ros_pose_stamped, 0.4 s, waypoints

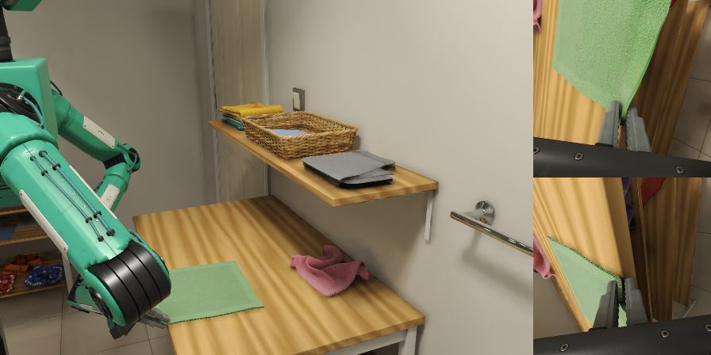R 332 -190 12, 73 17 -66, -67 -1 -74, 9. L 331 63 13, 73 -18 -66, -67 0 -74, 8. Base. Camera 228 -1192 679, 34 89 -30, 93 -37 -2
right_pose: {position: {x: 0.3322, y: -0.1896, z: 0.0118}, orientation: {x: -0.670, y: 0.618, z: -0.233, w: 0.339}}
right_gripper: {position: 0.0090}
left_pose: {position: {x: 0.3314, y: 0.0627, z: 0.0134}, orientation: {x: -0.620, y: 0.668, z: -0.343, w: 0.226}}
left_gripper: {position: 0.0084}
base: {forward: 0.0000, left: 0.0000, turn_left: 0.000}

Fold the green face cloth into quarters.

right_pose: {position: {x: 0.3323, y: -0.1895, z: 0.0118}, orientation: {x: -0.670, y: 0.618, z: -0.232, w: 0.339}}
right_gripper: {position: 0.0041}
left_pose: {position: {x: 0.3315, y: 0.0627, z: 0.0134}, orientation: {x: -0.621, y: 0.670, z: -0.339, w: 0.225}}
left_gripper: {position: 0.0034}
base: {forward: -0.0002, left: -0.0007, turn_left: 0.000}
